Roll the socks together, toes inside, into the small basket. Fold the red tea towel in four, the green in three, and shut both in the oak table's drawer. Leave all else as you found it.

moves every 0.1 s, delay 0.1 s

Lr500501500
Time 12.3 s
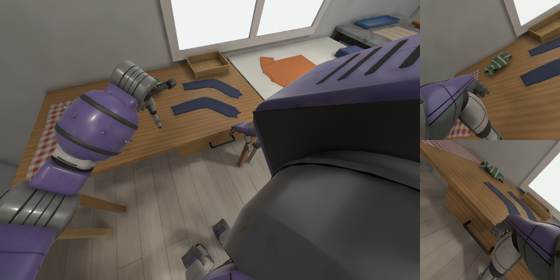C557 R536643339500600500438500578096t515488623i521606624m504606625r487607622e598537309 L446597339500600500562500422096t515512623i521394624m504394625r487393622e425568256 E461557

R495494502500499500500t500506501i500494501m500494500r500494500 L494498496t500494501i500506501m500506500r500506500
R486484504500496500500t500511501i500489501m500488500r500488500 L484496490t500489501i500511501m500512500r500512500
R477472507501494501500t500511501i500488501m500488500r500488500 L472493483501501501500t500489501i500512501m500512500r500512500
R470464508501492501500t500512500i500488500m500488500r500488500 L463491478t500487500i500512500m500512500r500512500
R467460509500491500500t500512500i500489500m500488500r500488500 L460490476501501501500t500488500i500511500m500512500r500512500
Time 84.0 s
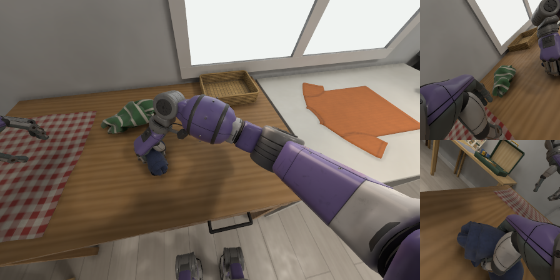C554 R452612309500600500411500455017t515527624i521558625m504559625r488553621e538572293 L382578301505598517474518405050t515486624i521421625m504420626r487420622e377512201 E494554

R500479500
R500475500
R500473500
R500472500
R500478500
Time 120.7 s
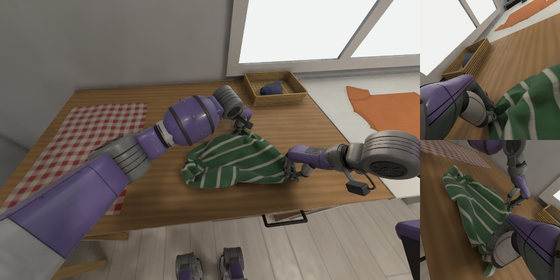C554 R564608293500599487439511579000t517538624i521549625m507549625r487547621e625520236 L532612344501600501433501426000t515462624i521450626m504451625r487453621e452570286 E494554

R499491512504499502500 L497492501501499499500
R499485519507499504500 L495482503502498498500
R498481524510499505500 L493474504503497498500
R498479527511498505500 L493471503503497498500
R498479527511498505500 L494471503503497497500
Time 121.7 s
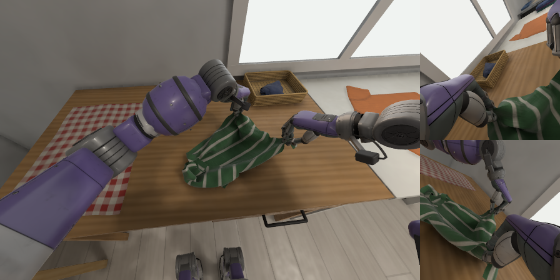C554 R561589315488598515436481574000t517538624i521549625m507549625r487547621e625520236 L525590347508599511440514421000t515461624i522450626m504451625r487453621e443565288 E494554

R484462521510500494500 L470461505509496497500
R483460519510500492500 L467461505511496497500
R483460518510501492500 L466462505511496497500
R482459518510501491500 L465462505511496497500
R482460518510501491500e490526536 L466463505510497497500
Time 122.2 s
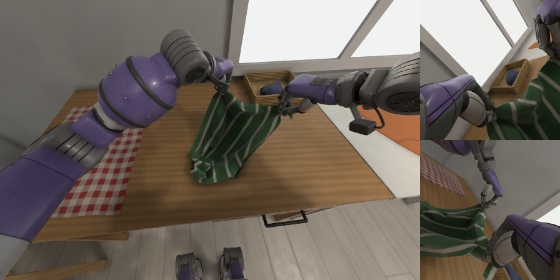C554 R553569327499594534433474570000t517538624i521549625m507549625r487547621e625528243 L509568351512594531448532421000t515461624i522450626m504451625r487453621e428561287 E494554

R481460518510500492500 L465462504511496497500e472489492
R481459516510499492500 L466461502511495497500
R481459512510498494500 L467460497510495498500
R481460508509496496500 L470461492509494499500
R480459504509494497500 L471459487509493499500
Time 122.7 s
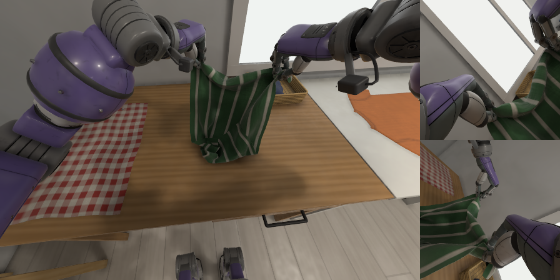C554 R544546337512586550429472564000t517538624i521549625m507549625r487547621e617538264 L491547353514586549456550425000t515461624i522450626m504451625r487453621e415556283 E494554

R480459501508493498500 L473459483508492500500
R480460499508492499500 L474460480508491500500
R481461499508491500500 L475461480508491501500e485480496
R481460499508491501500 L474460480508492501500
R481460498508491501500 L474460480507492500500
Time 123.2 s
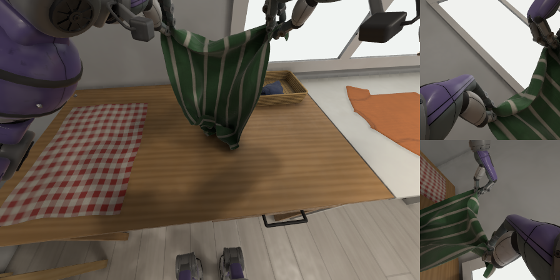C554 R533524338506577564420466549000t517538624i521549625m507549625r487547621e608536278 L476525344506576564467562429000t515461624i522449626m504451625r487453621e406548280 E494554

R480461498508491500500 L475461481507492500500
R480461499508491500500 L475460481508491500500
R483466499507493500500 L477465483507492500500
R487474499505495500500 L483474487505494501500
R493484500504496500500 L491484492503497501500
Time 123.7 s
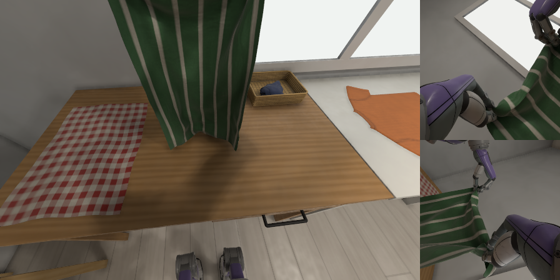C554 R522503338495567574413460530000t517538624i521549625m507549625r487547621e600529287 L462503334496567574478572434000t515461624i522449626m504451625r487453621e400537278 E494554

L497494497
R500499500
hold
hold
L500500500
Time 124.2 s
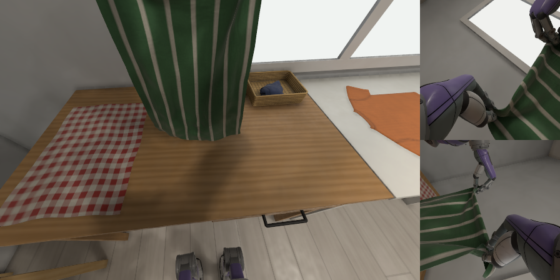C554 R520498338493564576412459526000t517538624i521549625m507549625r487547621e598527289 L459499332493565576479574436000t515461624i522449626m504451625r487453621e400535278 E494554

hold
hold
hold
hold
hold
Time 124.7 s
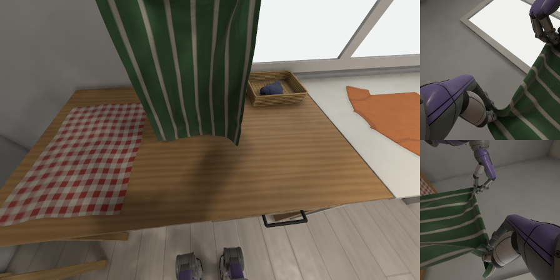C554 R520498338493564576412459526000t517538624i521549625m507549625r487547621e598527289 L459499332493565576479574436000t515461624i522449626m504451625r487453621e400535278 E494554

hold
hold
hold
hold
hold
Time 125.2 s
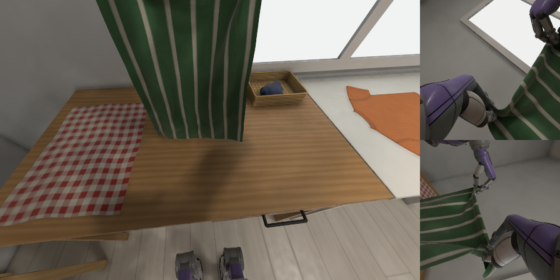C554 R520499338493564576412459526000t517538624i521549625m507549625r487547621e598527289 L459499332493565576479574436000t515461624i522449626m504451625r487453621e400535278 E494554

hold
hold
hold
B498498500
B495494500
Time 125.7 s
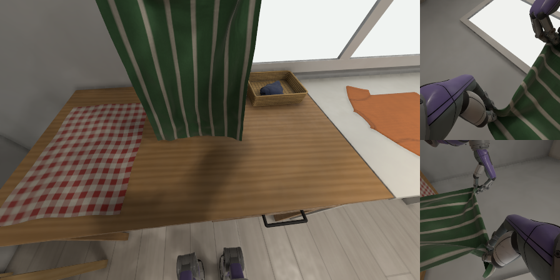C554 R520499338493564576412459526000t517538624i521549625m507549625r487547621e598527289 L459499332493565576479574436000t515461624i522449626m504451625r487453621e400535278 E494554

B491489500
R502500499 B487484500
B483480499
B480476499
B477472499
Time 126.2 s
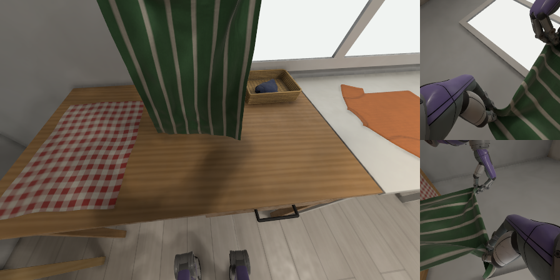C554 R520499338493564576412459526000t517538624i521549625m507549625r487547621e598527289 L459499332493565576479574436000t515461624i522449626m504451625r487453621e400535278 E494554

B474469500
B472468500
B470465499
B470464499
B468462499
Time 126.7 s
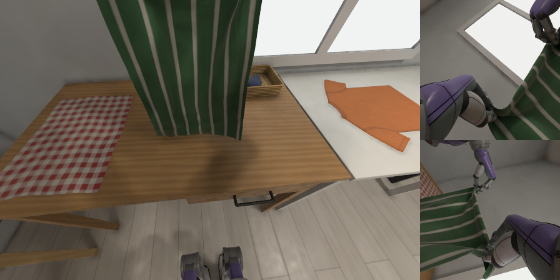C554 R520499338493564576412459526000t517538624i521549625m507549625r487547621e598527289 L459499332493565576479574436000t515461624i522449626m504451625r487453621e400535278 E494554

B468462500
B469463500
B469464499
B471466499
B472467499
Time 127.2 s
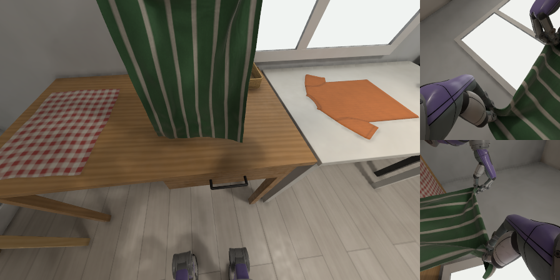C554 R520499338493564576413459526000t517538624i521549625m507549625r487547621e598527289 L459499332493565576479574436000t515461624i522449626m504451625r487453621e399535278 E494554

B475471499
B478474500
B482478500
B484481500
B488485499
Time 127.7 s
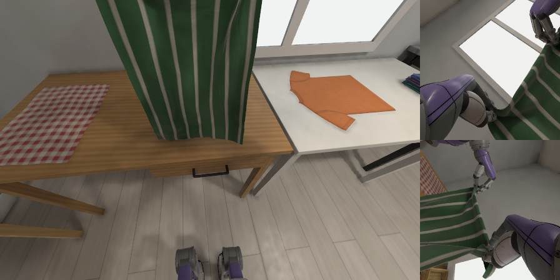C554 R520499338493564576412459526000t517538624i521549625m507549625r487547621e598527289 L459499332493565576479574436000t515461624i522449626m504451625r487453621e400535278 E494554

B491490500
B495495500
R498500501
hold
hold
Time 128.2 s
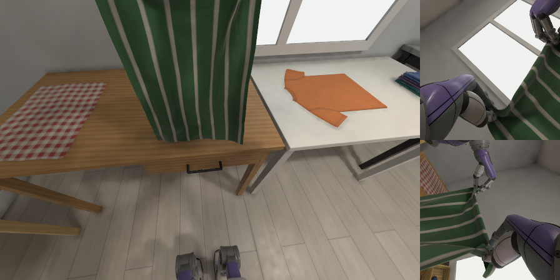C554 R520499338493564576412459526000t517538624i521549625m507549625r487547621e598527289 L459499332493565576479574436000t515461624i522449626m504451625r487453621e399535278 E494554

hold
hold
hold
hold
hold
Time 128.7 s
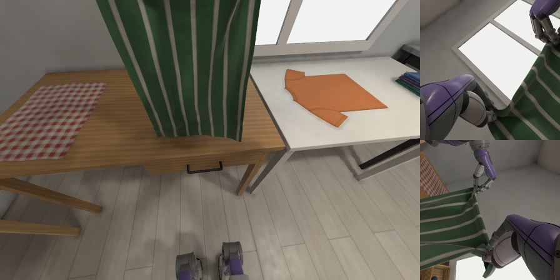C554 R520499338493564576412459526000t517538624i521549625m507549625r487547621e598527289 L459499332493565576479574436000t515461624i522449626m504451625r487453621e400535278 E494554

hold
hold
hold
hold
hold
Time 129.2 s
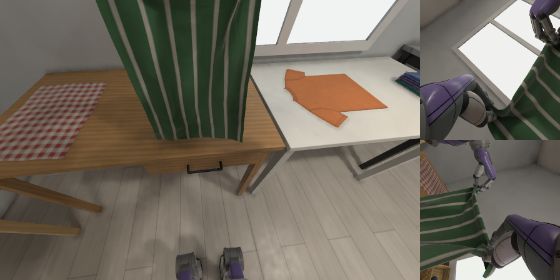C554 R520499338493564576412459526000t517538624i521549625m507549625r487547621e598527289 L459499332493565576479574436000t515461624i522449626m504451625r487453621e400535278 E494554

hold
hold
hold
hold
hold
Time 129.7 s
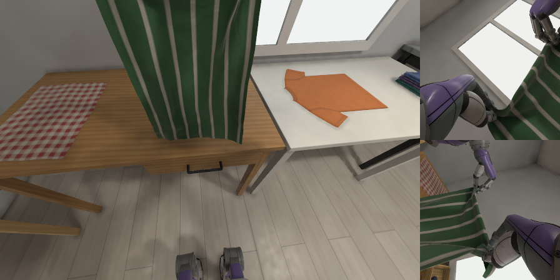C554 R520499338493564576412459526000t517538624i521549625m507549625r487547621e598527289 L459499332493565576479574436000t515461624i522449626m504451625r487453621e400535278 E494554

hold
hold
hold
hold
hold
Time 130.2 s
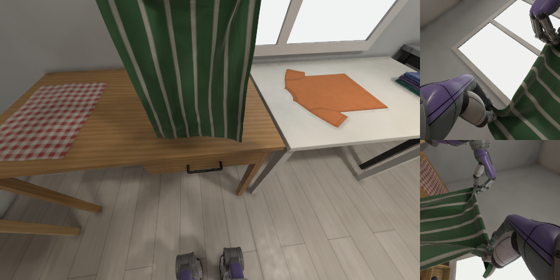C554 R520499338493564576412459526000t517538624i521549625m507549625r487547621e598527289 L459499332493565576479574436000t515461624i522449626m504451625r487453621e400535278 E494554

hold
hold
hold
hold
hold
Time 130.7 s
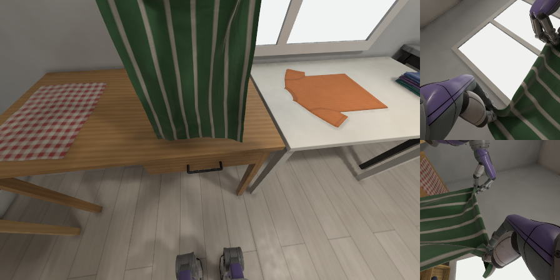C554 R520499338493564576412459526000t517538624i521549625m507549625r487547621e598527289 L459499332493565576479574436000t515461624i522449626m504451625r487453621e400535278 E494554

hold
hold
hold
hold
hold
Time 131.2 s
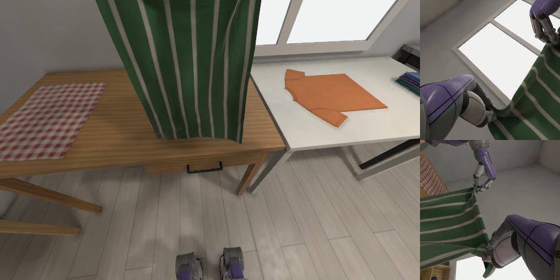C554 R520499338493564576412459526000t517538624i521549625m507549625r487547621e598527289 L459499332493565576479574436000t515461624i522449626m504451625r487453621e400535278 E494554

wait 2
R500504498 L500503498
R499508497499500500500 L499506497
R498511500498501501500 L498510498499499499500
R498514504498501502500 L497513502498499499500
R498515513497502503500 L497515512497499500500
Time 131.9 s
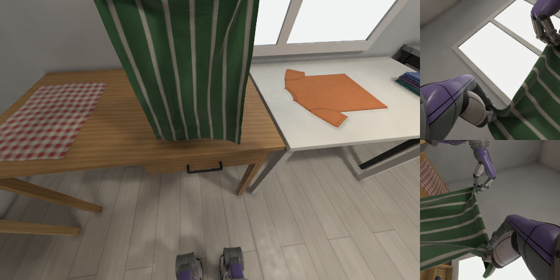C554 R519502338493565575413459527000t517538624i521549625m507549625r487547621e599529288 L458502332493565575480573435000t515461624i522449626m504451625r487453621e399536277 E494554

R498515522497504504500 L497514521497499500500
R497515526497505505500 L497514526
R497515525497504505500 L497515526498500499500
R497516525497504504500 L497517525497500499500
R497519526496505504500 L498520526497500500500
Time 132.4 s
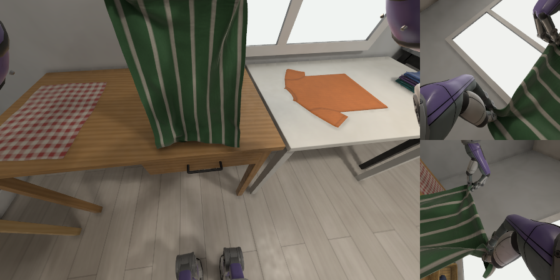C554 R518511349492569572419454536000t517538624i521549625m507549625r487547621e596535290 L457511343493569572481570431000t515461624i522449626m504451625r487453621e399542277 E494554

R497523527496506505500 L498523527497500500500
R497526528496506505500 L497526528496500499500
R497528528496505504500 L496527527496500499500e503510499
R497529528496505504500 L496529527496500499500e503509499
R497530528496506505500 L497530528496500499500
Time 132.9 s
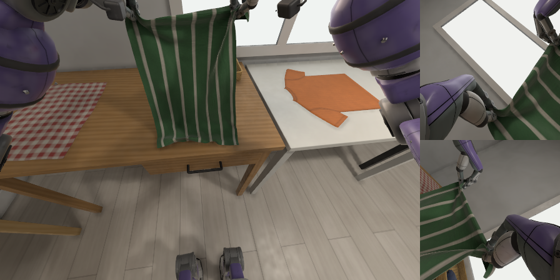C554 R517524364494574567427451548000t517538624i521549625m507549625r487547621e592542292 L455524358493574566482565426000t515461624i522449626m504451625r487453621e401548277 E494554

R497529527496506505500 L498530528497500499500
R496532528496506504500 L497531529497500500500
R497532528497506504500 L496532528497500500500
R497533529497506504500 L497533528498500499500
R497533529497506504500 L497533529498499499500
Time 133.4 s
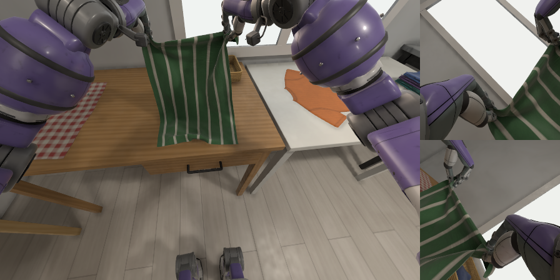C554 R515542379494579561437449559000t517538624i521549625m507549625r487547621e585551294 L454542373494579561483560422000t515461624i522449626m504451625r487453621e405554278 E494554

R496532528497506504500 L497532528498499500500
R497533528497506504500 L497533528498500500500
R497534528497506504500e482509504 L497534528497500500500e512503507
R497535527498506504500e482508504 L497534527
R497535524498505504500 L497535524498500499500
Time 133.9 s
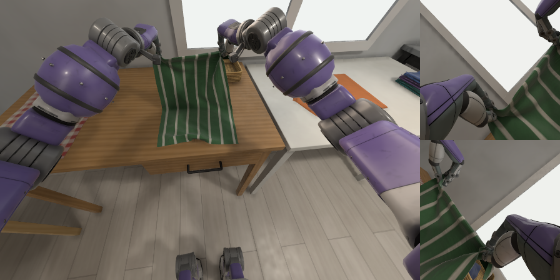C554 R513560395494582557448449568000t518538624i521550625m507548624r487547621e575557296 L452560389494582557483556419000t515461624i522449626m504451625r487453621e412558281 E494554

R498538520498505503500 L498538520498500499500
R498540516499504502500 L498541516
R499542513499503502500 L498542513499500500500
R499542510499502502500 L499542510
R499540509500502501500 L499539509
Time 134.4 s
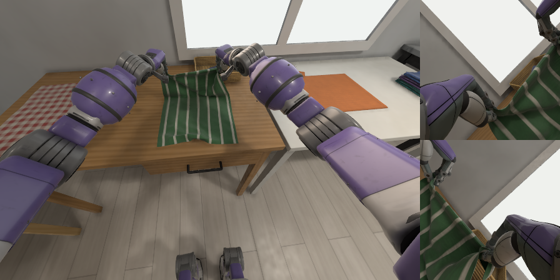C554 R513582404494584555456449574000t518538624i521550625m507548624r487547621e565563297 L451582398495584555484553417000t515461624i522449626m504451625r487453621e420563283 E494554

R499536508501502501500 L499536508501499500500
R499533508501502502500 L499533508502499500500
R499532509502502502500 L499532509502500500500
R499529508503502501500 L499529509502500500500
R499524506502502501500 L499524507502500500500
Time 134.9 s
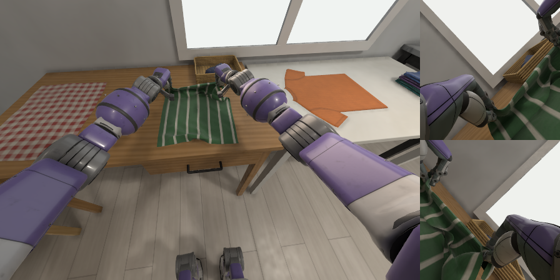C554 R512600409494582556459446574000t518538624i521550625m507548624r487547621e556567296 L451600403495582556484555418000t515461624i522449626m504451625r487453621e429568284 E494554

R500519504 L499519504502500501500
R500513503501501501500 L499513503
R500509502 L500509502
R499505502501501500500 L500504501
R500501501
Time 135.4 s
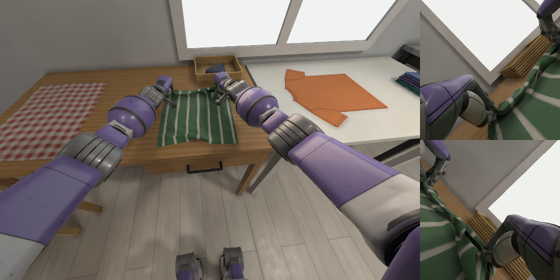C554 R512609411494581558462444574000t518538624i521550625m507548624r487547621e549567297 L451609405494581558483557419000t515461624i522449626m504451625r487453621e436568285 E494554

L500501500
hold
hold
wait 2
Rt501530485i498483492m498494497r500503501 L500499500t504469484i497519490m500507495r500497501
R500499501t499509496i500501499m498508501r499512502 Lt502490495i499499500m499492500r500491501
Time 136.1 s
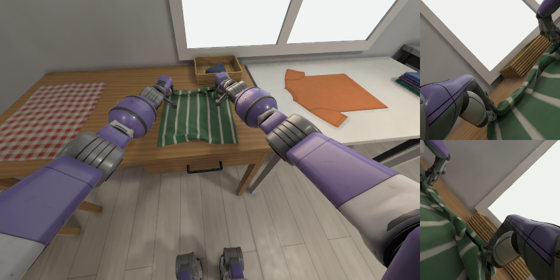C554 R512609411494581559462444574000t518538624i521550625m507548624r487547621e548567297 L451609405494581558483557419000t515461624i522449626m504451625r487453621e437568286 E494554

Rt497483501i500522501m498522502r498528501 L499499500501500500500t501516500i500478501m500479501r499475502
R500498500500499500500t498473501i500527500m498533502r499529500 L499498500t500527500i500474500m501474501r499474501
R500498500t498470501i499523499m499527500r501521499 L499498500t501532501i499475499m501480500r501476499
R500497501t499484500i500514499m499514500r502510499 L500497500t500518500i499485498m500485499
R499498500t500496499m500504499r501504499 L500497500t500505500i499494499
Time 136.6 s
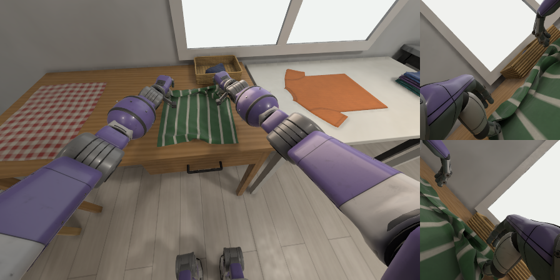C554 R512608411494581559461444573048t515514625i521576626m504579625r487578622e549567297 L450608405494581559483557420046t515485624i521423626m504425625r487423622e436569285 E494554

R500497500i500503500 L500497500m500496500
R501494499499500500500r500501500 L500493499
R501487498 L500487498499499499500
R501479495499500500500 L500479495e481496496
R501471492498500500500 L499471491498500500500e475494495
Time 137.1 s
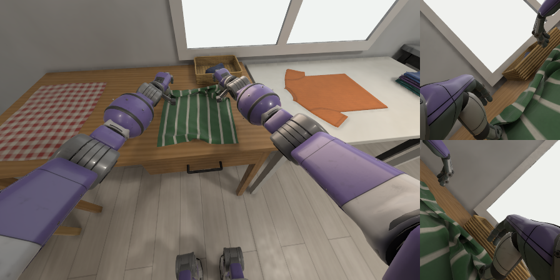C554 R512604410494581558461445574052t515513624i521580625m504580625r487581622e551567297 L450603404494581558485557419052t515487624i521419625m504420625r488419621e434569285 E494554

R504469485497500500500 L497468484496501499500
R507473478497501501500 L494471477495501499500
R512479470497501502500e534512486 L489474468494501499500
R515485462496501502500e537513482 L485478460493501498500
R517488458496502502500e536512479 L483479455492501498500
